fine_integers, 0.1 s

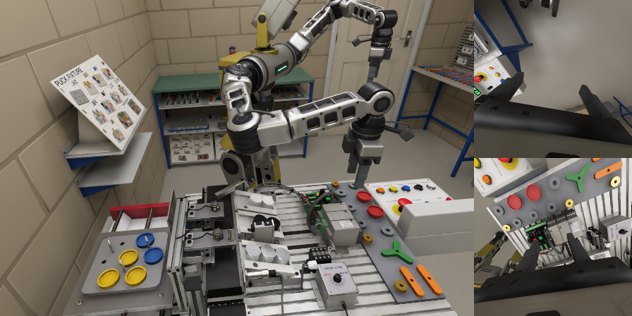R 465 -313 1061, -1 0 -100, 46 -89 -1, 54. L 396 244 1162, 0 0 -100, 0 100 0, 110. Base. Camera 520 -954 1485, -47 71 -53, 85 53 -4
46506,-31289,106063,-30455,-7445,110,5393,39644,24373,116202,-1,31404,19,11000,0,0,0

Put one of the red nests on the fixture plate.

49826,-27423,104988,-30185,-8629,-15,5393,39637,24393,116186,-2,31412,4,11000,-2,-2,-2
